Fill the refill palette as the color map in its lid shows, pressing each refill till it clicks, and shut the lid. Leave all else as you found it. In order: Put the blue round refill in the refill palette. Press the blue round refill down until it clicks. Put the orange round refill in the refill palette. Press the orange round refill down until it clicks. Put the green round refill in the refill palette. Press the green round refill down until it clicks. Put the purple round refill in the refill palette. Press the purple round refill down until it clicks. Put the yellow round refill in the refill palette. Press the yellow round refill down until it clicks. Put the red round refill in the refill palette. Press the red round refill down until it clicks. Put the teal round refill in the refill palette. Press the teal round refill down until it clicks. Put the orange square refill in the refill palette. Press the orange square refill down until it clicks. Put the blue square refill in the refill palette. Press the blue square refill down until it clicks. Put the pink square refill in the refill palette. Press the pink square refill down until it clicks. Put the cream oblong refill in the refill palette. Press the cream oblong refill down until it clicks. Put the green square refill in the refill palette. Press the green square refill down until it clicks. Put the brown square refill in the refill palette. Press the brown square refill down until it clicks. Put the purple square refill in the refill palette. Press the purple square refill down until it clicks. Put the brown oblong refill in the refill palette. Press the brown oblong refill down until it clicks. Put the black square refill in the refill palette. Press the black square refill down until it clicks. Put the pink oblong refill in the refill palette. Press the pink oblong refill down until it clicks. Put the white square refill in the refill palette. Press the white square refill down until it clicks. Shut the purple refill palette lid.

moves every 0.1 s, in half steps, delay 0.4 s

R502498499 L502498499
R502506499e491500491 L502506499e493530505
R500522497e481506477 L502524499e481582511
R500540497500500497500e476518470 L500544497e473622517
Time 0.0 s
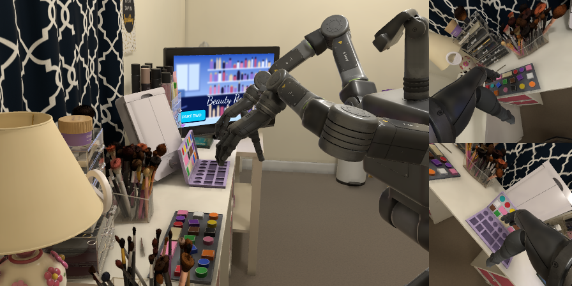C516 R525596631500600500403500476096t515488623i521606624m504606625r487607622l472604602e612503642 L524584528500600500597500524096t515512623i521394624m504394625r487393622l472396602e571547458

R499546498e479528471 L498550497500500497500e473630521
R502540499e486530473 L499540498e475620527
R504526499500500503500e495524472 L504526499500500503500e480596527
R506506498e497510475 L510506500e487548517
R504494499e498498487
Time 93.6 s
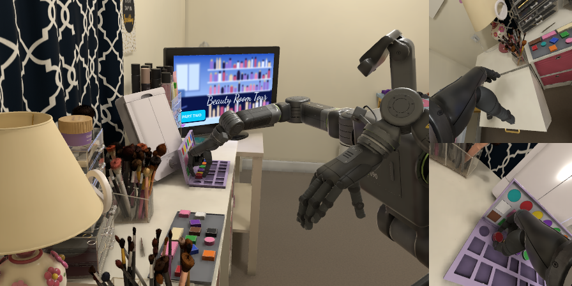C516 R493630621496600501401496510013t515527624i515565625m507544564r490542557l478541552e587576660 L560580434500600500597500524096t515512623i521394624m504394625r487393622l472396602e639567395

Rt500498500i500502500
Rt500498500i500502500
Rm500499504r500500502l500499503
Rm500500506r500499506
Ri499501500m500500506
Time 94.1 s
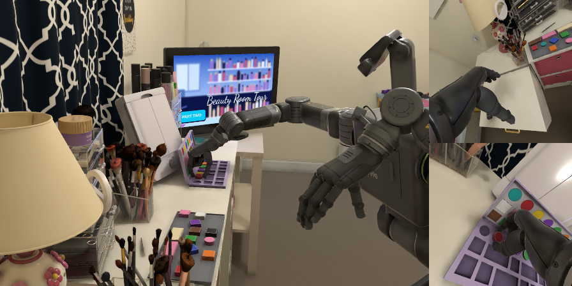C516 R493631622496600501401496510016t515525625i516568626m507544564r490541557l478541552e587576660 L560580434500600500597500524096t515512623i521394624m504394625r487393622l472396602e639567395

Rm500500505r500500504l500500502
Rr500500502
Rr500500502l500500502
R502494499m500500502r500500502
R502482499l501500502
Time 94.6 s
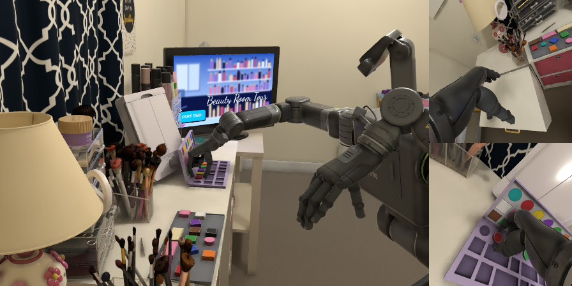C516 R493631621496600501401496510018t515524625i516570626m507544570r490540562l478540555e587576660 L560580434500600500597500524096t515512623i521394624m504394625r487393622l472396602e639567395

R504470499498500497500
R517476500498500484500
R529490499499500474500l500499501
R528504497498500480500
R516512498499500491500
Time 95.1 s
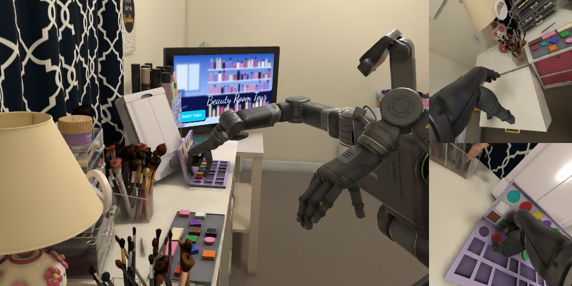C516 R493629621497600500401497510018t515524625i515570626m507543574r490540566l478540558e587576660 L560580434500600500597500524096t515512623i521394624m504394625r487393622l472396602e639567395

R510520500
R507524503
R506528505
R506532505
hold
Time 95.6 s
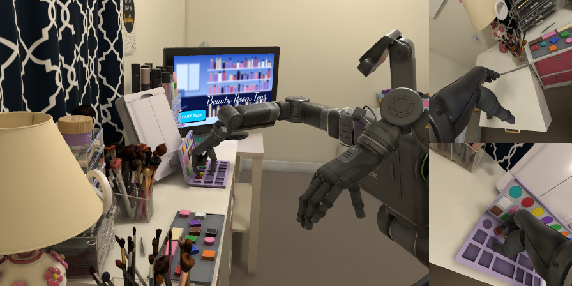C516 R498629621510599499401510510018t515524625i515570626m507543574r490540566l478539559e586575660 L560580434500600500597500524096t515512623i521394624m504394625r487393622l472396602e639567395

hold
R508510501i500503501
R505488497
R502464482i500502501
R498444460
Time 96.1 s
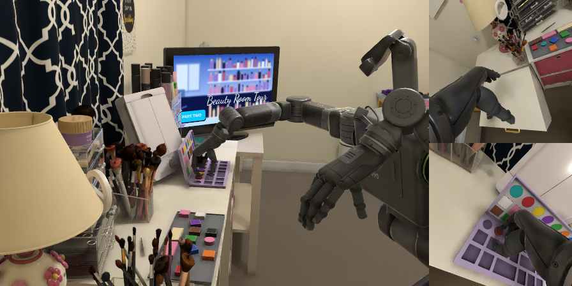C516 R498629621507600499401507509017t515524625i515568625m507543574r490540566l478539559e587576660 L561580434500600500597500524096t515512623i521394624m504394625r487393622l472396602e639567395

R498456425i500499500e456490480
R496478397e443492472
R493494387501500502500e434496463
R493498387500500503500e431498456
R493498387500500503500
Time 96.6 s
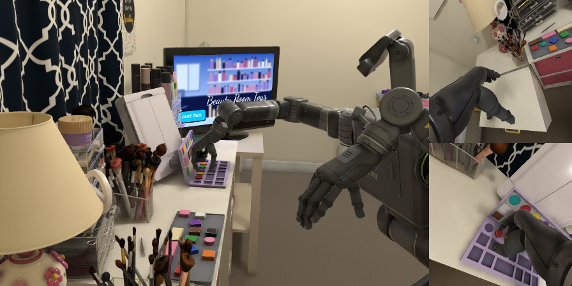C516 R498622615510599499401510510019t515524625i515572626m507543574r490540566l478539559e584575659 L560580434500600500597500524096t515512623i521394624m504394625r487393622l472396602e639567395

R496498387500500503500
R495498386501500504500
R494498389501500504500e432496428
R494498389
R494496389501500504500
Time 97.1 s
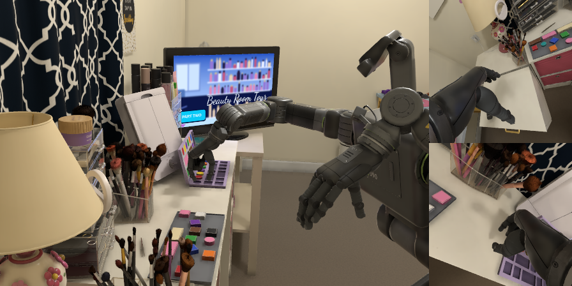C516 R496621585509600499401509510019t515524625i515571626m507543574r490540566l478539559e567574648 L560580434500600500597500524096t515512623i521394624m504394625r487393622l472396602e638567395

R495496386
R495498386499502506500e450498406
R496498387e456496401
R494498389501500504500e463496396
R494498389501500504500e469498392
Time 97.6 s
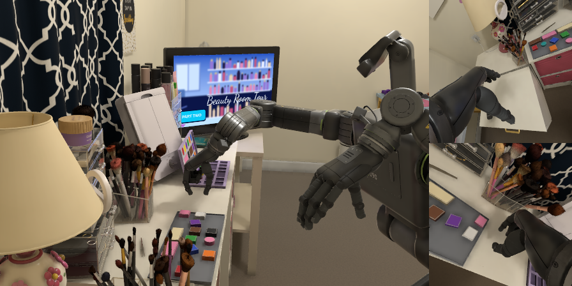C516 R494621555505600500401505510019t515523625i515571626m507543574r490540566l478539559e549574629 L560580434500600500597500524096t515512623i521394624m504394625r487393622l472396602e638567395

R493498387e478500393
R493498387498500504500e485500390
R494498389
R495496390500500503500
R495498390
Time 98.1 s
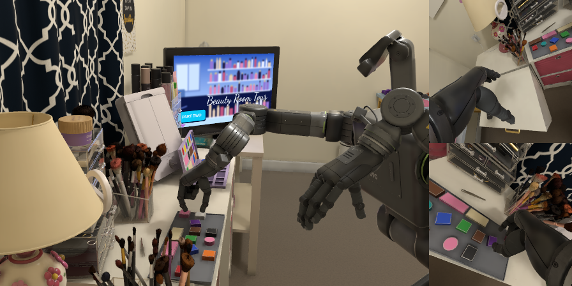C516 R493621527503600500401502511019t515523625i515571626m507543574r490540566l478539559e538573602 L560580434500600500597500524096t515512623i521394624m504394625r487393622l472396602e639567395

R495502393
R494510401e529502389
R495522435
R500530468
R500522493
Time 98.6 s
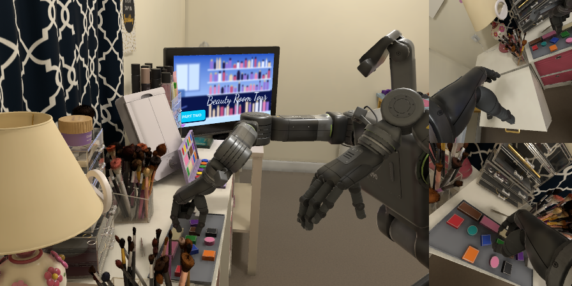C516 R491621497501600500401501511019t515523625i515571626m507543574r490540566l478539559e537573571 L560580434500600500597500524096t515512623i521394624m504394625r487393622l472396602e639567395

hold
R500498503
hold
hold
hold
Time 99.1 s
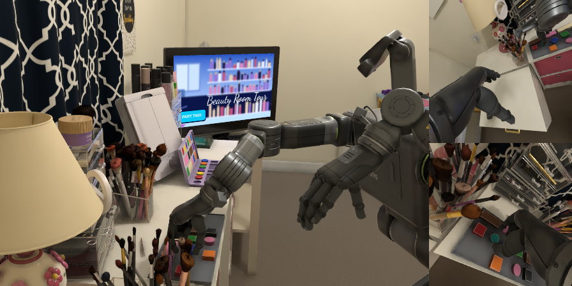C516 R490626481501600500401501511019t515523625i515571626m507543574r490540566l478539559e542576554 L560580434500600500597500524096t515512623i521394624m504394625r487393622l472396602e638567395

R502498506
R500498507
hold
hold
hold
R504510502
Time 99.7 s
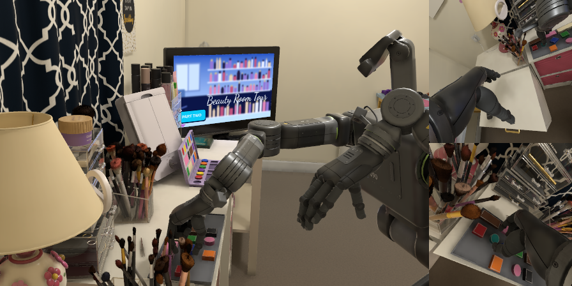C516 R490626481501600500401501511019t515523625i515571626m507543574r490540566l478539559e542576554 L560580434500600500597500524096t515512623i521394624m504394625r487393622l472396602e638567395

R506520501
R506522501
R503516500t500503500i500496500
R501510502t500505500i500494500
Rt500505500i500494500
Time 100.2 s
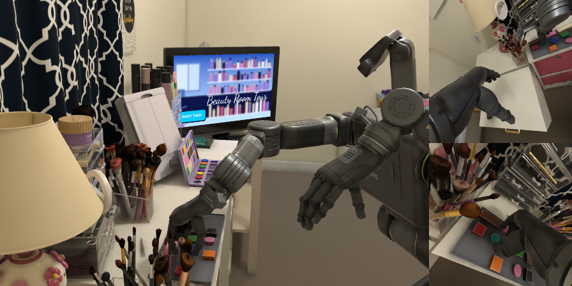C516 R490627482501600500401501511019t515523625i515571626m507543574r490540566l478539559e542577554 L560580434500600500597500524096t515512623i521394624m504394625r487393622l472396602e638567395

Rt500501499i500497499
R502498503t501505498i501494498m500500499r500500499l501500499
Rt501507498i501492498m500500497r500500497l501500497
hold
R501494502t500507499i501494499m500500497r500500497l501500497
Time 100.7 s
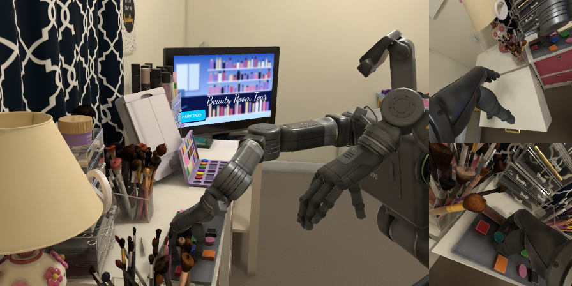C516 R490632481501600500401501511014t515527625i515567626m507543574r490540566l478539559e542579554 L560580434500600500597500524096t515512623i521394624m504394625r487393622l472396602e638567395

R502476503m500500497r500500497
R501456509m500500497l500500498
R502446533m500500497r500500497l500501498
R504450561e478472562
R504466588m500500497r500501498l500501499e475480589
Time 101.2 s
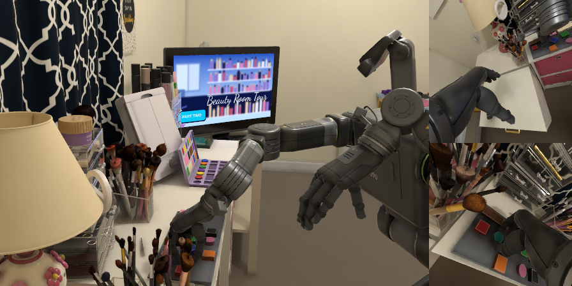C516 R490631481501600500401501511013t515527624i515565626m507543571r490540562l479539556e542579554 L560580434500600500597500524096t515512623i521394624m504394625r487393622l472396602e638567395

R504486603500500500500e480492603
R506496609e488500607
R507500610501500502500m500501499r500501499l500501499e495502607
R506500609e501502605
R505500607e509502602
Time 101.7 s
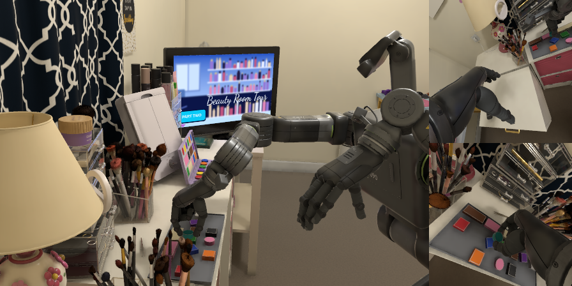C516 R491621493500600500401500511013t515527624i516566626m507543567r490540559l479540553e538573567 L560580434500600500597500524096t515512623i521394624m504394625r487393622l472396602e638567395

R505498607500498500500e516500602
R506496611e524500603
R507498610501500502500e530502597
R505498607e536502592
R505500607e542502590
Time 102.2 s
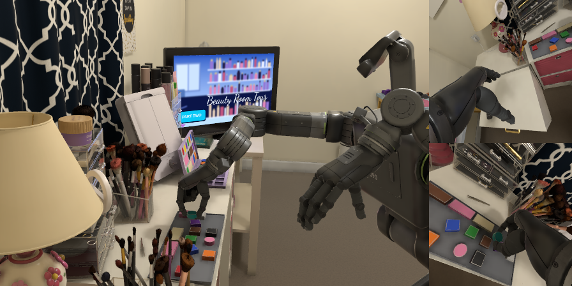C516 R492621521499600500401499511013t515527624i516566626m507544565r490542558l478541552e537573596 L560580434500600500597500524096t515512623i521394624m504394625r487393622l472396602e639567395

R505498607500500500500e548502588
R506500609e554502587
R506498609
R506498609501500502500
R507498606
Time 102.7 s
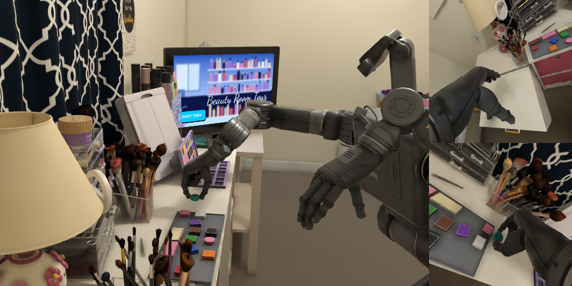C516 R493621553497600500401497510013t515527624i516566626m507544565r490542558l478541552e546573623 L560580434500600500597500524096t515512623i521394624m504394625r487393622l472396602e639567395

R505498607
R506498609
R506498609
R504500605t502507499r499501499
R500514593
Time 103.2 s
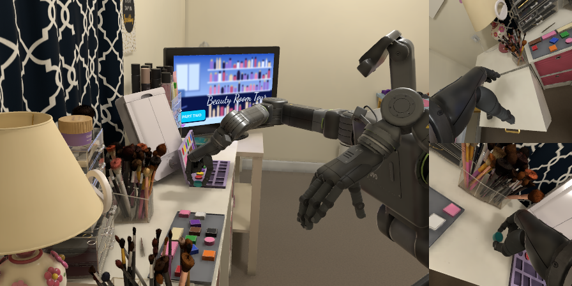C516 R494621582496600500401496510013t515527624i516566626m507544565r490542558l478541552e562575644 L560580434500600500597500524096t515512623i521394624m504394625r487393622l472396602e639567395

R496526574
R491534543
R490534517501500502500
R493520500
R499506498
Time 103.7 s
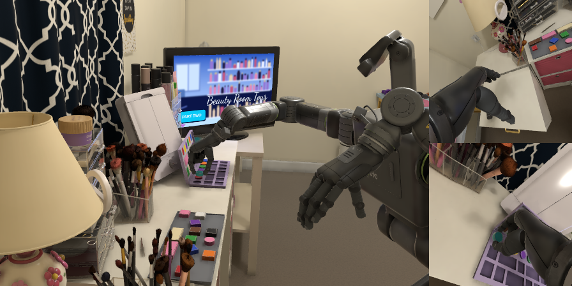C516 R494623609497600500401497510013t516527624i516566626m507544565r490542557l478541552e580575657 L560580434500600500597500524096t515512623i521394624m504394625r487393622l472396602e639567395

hold
hold
hold
hold
Rt499506498i500493498
